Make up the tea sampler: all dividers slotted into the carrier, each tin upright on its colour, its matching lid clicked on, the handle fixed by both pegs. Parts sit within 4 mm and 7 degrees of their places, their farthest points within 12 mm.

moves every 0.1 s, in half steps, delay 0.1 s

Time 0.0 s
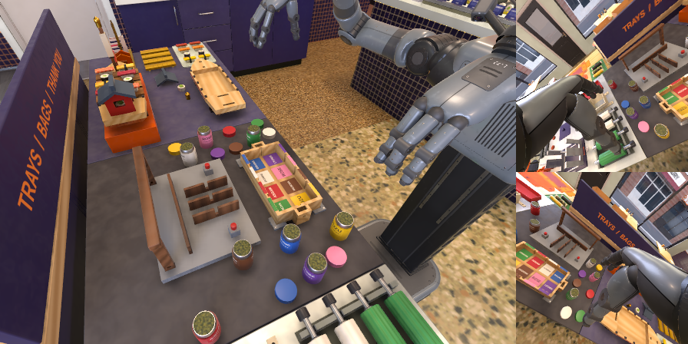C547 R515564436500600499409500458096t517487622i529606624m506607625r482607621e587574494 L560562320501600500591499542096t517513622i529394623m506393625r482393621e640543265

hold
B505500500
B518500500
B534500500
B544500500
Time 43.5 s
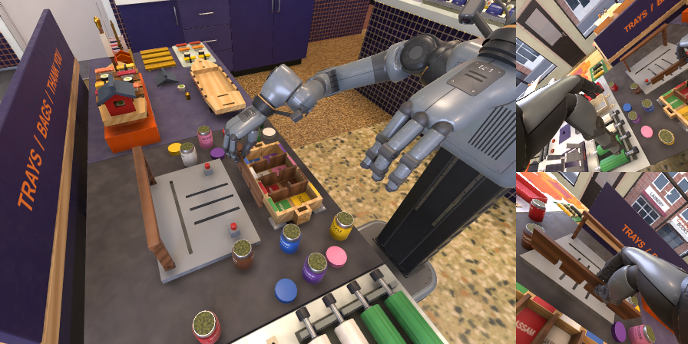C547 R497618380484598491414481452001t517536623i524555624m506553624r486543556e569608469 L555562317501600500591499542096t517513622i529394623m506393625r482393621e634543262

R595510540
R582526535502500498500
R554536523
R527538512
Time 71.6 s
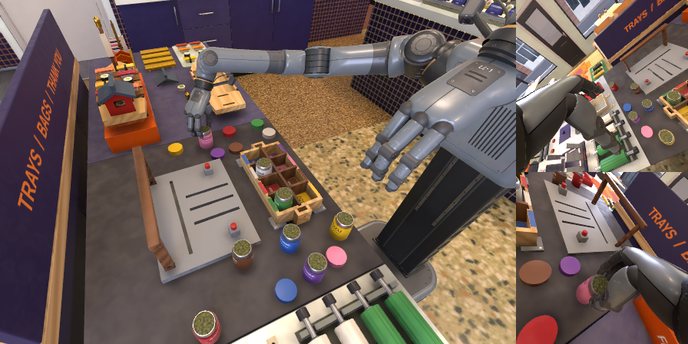C547 R454637430500600500456500410042t517514624i526573625m506572626r487540566e550587455 L555562317501600500591499542096t517513622i529394623m506393625r482393621e634543262

Rt500508499i500498499m500496498r500501499
R500498500t500510499i500498499m500496499r500501498
R503478497i500497500r500500497
R511454493r500500497
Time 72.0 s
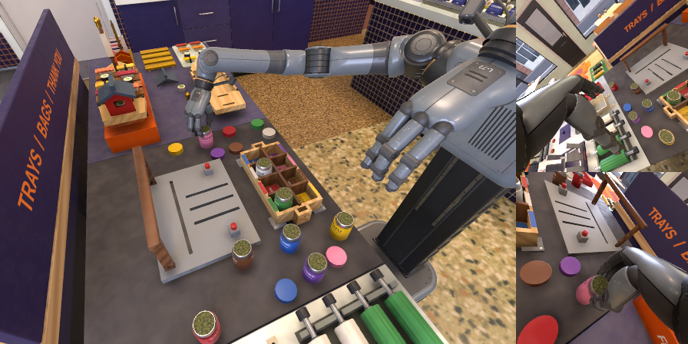C547 R454636430500600500456500410039t517516624i526573625m506571625r487541565e550587456 L555562317501600500591499542096t517513622i529394623m506393625r482393621e634543262

R533436482i500496499m500495499e526488554
R559430471t501508499r500501498
R577440458500498500500t501511499i500494499m500493499
R586454452500496500500t501512498
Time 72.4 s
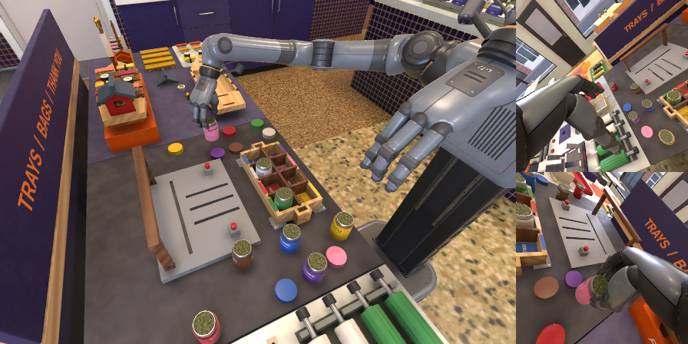C547 R468621423499600501457500410038t517516624i526572624m506571625r487541562e558585470 L555562317501600500591499542096t517513622i529394623m506393625r482393621e634543262

R589466449500494498500t501513498m500493498r500500499
R591472447t501514498i500494499m500493498
R591476449500496498500t501515498i499493499m500492498
R591478449t501516497m500491497r500500499e539472538
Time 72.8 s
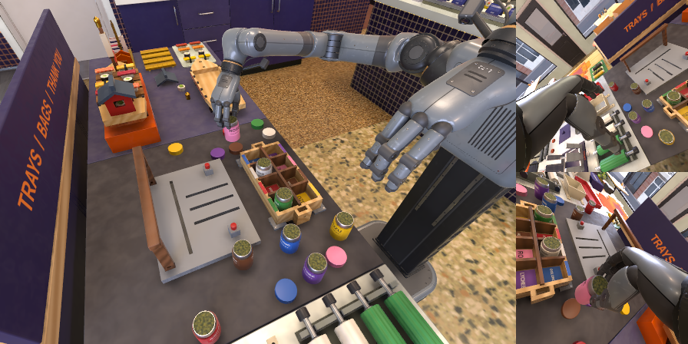C547 R485616413499600501460500409038t517517624i526572625m506571625r487541561e568582481 L555562317501600500591499542096t517513622i529394623m506393625r482393621e634543262

R593480449498496498500t502517497i499492498e536470533
R593484449498494498500t502518497
R591490449500494500500t502519497i499491498m500490497r500501499
R589498449500496500500t502520496m500489496
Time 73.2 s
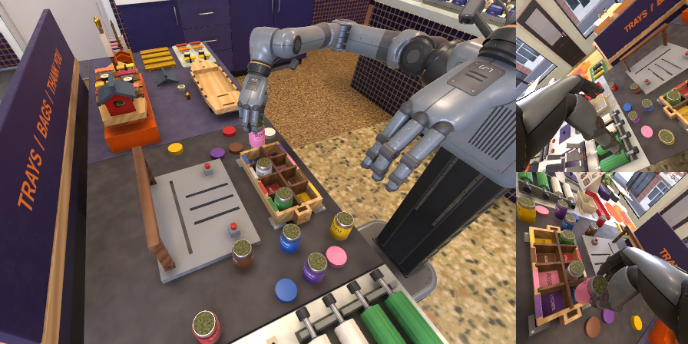C547 R508612401499600500463500407037t517517624i526571625m506570625r487542560e576576488 L555562317501600500591499542096t517513622i529394623m506393625r482393621e634543262

R584512453
R571524462500498498500t502522496i499490498r500500499
R548532475t502523495i499489498m500488496
R524534487
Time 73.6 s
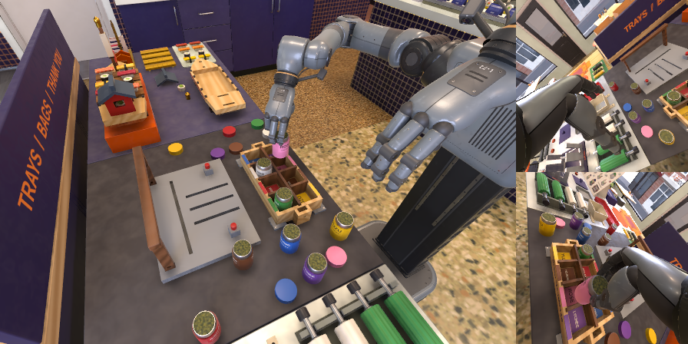C547 R521618393500600500464500407037t517517624i526571625m506570625r487542559e579576490 L555562317501600500591499542096t517513622i529394623m506393625r482393621e634543262

R509528494t502525494i499488497m500487495r500500498
R503516497
Rt503527494i499487497m500486495r500501498
hold
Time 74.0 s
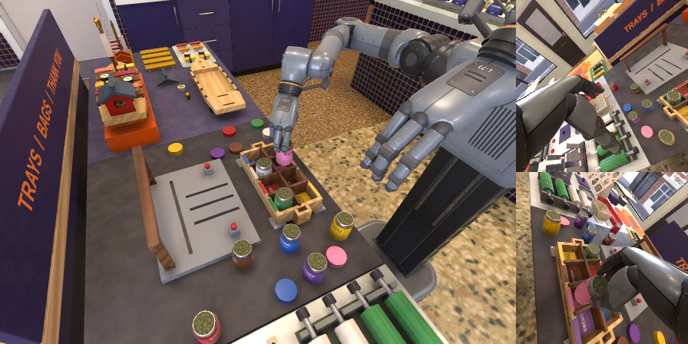C547 R522621393500600500464500407037t517517624i526571625m506570625r486543557e580577490 L555562317501600500591499542096t517513622i529394623m506393625r482393621e634543262

hold
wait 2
R498502500497500505500
R498506500496500509500e514502509
R500520500495500507500
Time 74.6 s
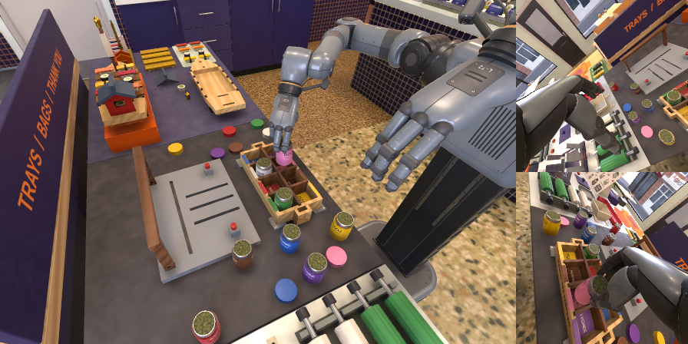C547 R522622393497600498464497407037t517517624i526571625m506570625r486543557e581577491 L555562317501600500591499542096t517513622i529394623m506393625r482393621e634543262

R500536500
R500548500
R500548500
R500538500
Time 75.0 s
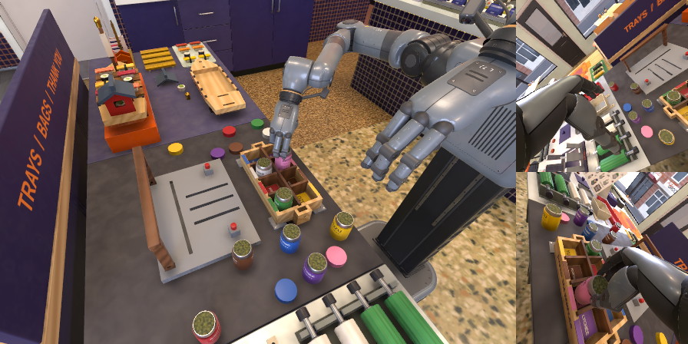C547 R522631393496600497464495407037t517517624i526571625m506570625r486543557e582581491 L555562317501600500591499542096t517513622i529394623m506393625r482393621e634543262

R500524500
R500510500
hold
hold
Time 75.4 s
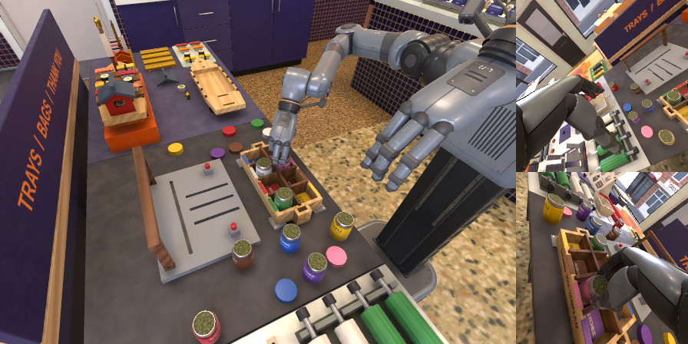C547 R522634393496600497464495407037t517517624i526571625m506570625r486543557e582582491 L555562317501600500591499542096t517513622i529394623m506393625r482393621e634543262

hold
Lr500502500
Lr502520501
Lr504551488
Lr505563459
Lr503545449
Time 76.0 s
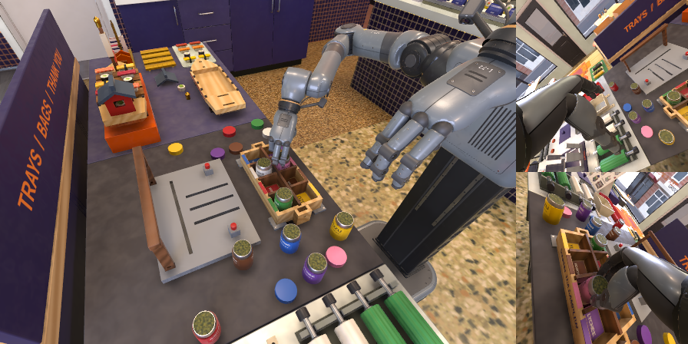C547 R522634393496600497464495407037t517517624i526571625m506570625r486543557e582582491 L555562317501600500591499542096t517513622i529394623m506393625r486443609e634543262

hold
hold
Lr500500494
Rt502521496i499490498m500489496 L498502500500502500500t500498501i500502501m500503500r500499496
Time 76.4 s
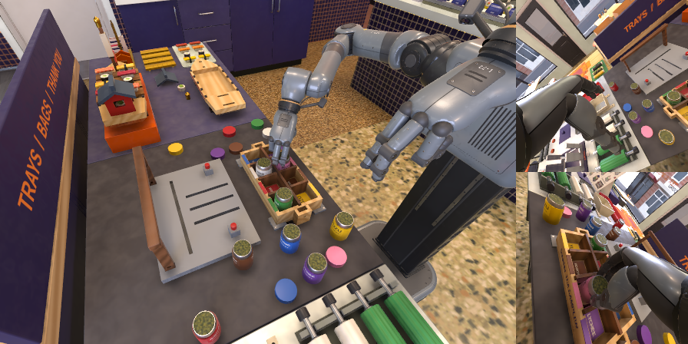C547 R522634393496600497464495407037t517517624i526571625m506570625r486543557e582582491 L555562317501600500591499542096t517513622i529394623m506393625r487461571e634543262

R500502500t501507499i500497499m500496499 L482520500500508500500t500492502i499508501m500508500
R500504500t500499500i500501500m500501500 L461540500500514500500t500489502i499511501m500512500
R500504500t500499500i500501500 L441560501500522500500t500489501i499512500m500512500
R500500500t500498500i500502500m500502500 L427572502500528500500t500491500m500506500
